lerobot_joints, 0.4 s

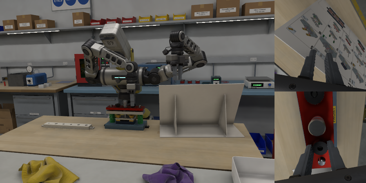R joints 136 -15 -112 91 -40 63 165, 293 135 142, 0 0 -100, -99 -16 0, 29. L joints 163 70 -132 100 -64 115 -112, 333 395 296, 0 0 -100, -66 75 0, 19. Torso joints 394. Base. Camera 1564 522 467, -95 -27 -19, -26 96 -4
{"right_j1.pos": 135.9, "right_j2.pos": -15.1, "right_j3.pos": -112.3, "right_j4.pos": 90.8, "right_j5.pos": -39.7, "right_j6.pos": 63.5, "right_j7.pos": 164.5, "right_grip.pos": 26, "left_j1.pos": 163.4, "left_j2.pos": 69.9, "left_j3.pos": -131.5, "left_j4.pos": 100.0, "left_j5.pos": -63.5, "left_j6.pos": 114.8, "left_j7.pos": -111.7, "left_grip.pos": 18, "t1.pos": 393.9, "forward.pos": 0.0, "left.pos": 0.0, "turn_left.pos": 0.0}

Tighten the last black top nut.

{"right_j1.pos": 135.3, "right_j2.pos": -14.8, "right_j3.pos": -111.7, "right_j4.pos": 90.7, "right_j5.pos": -40.7, "right_j6.pos": 63.9, "right_j7.pos": 161.8, "right_grip.pos": 40, "left_j1.pos": 163.4, "left_j2.pos": 69.8, "left_j3.pos": -131.5, "left_j4.pos": 100.0, "left_j5.pos": -63.5, "left_j6.pos": 114.8, "left_j7.pos": -111.7, "left_grip.pos": 18, "t1.pos": 393.9, "forward.pos": -0.1, "left.pos": 0.0, "turn_left.pos": 0.0}
